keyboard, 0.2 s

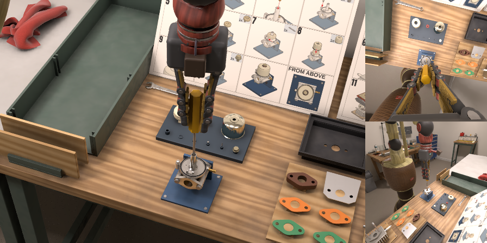R 36 746 746, 1 100 0, 99 -1 -11, 21. Base. Camera 947, 1 71 70, 100 -2 0

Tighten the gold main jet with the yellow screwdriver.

> a1 q21 x9
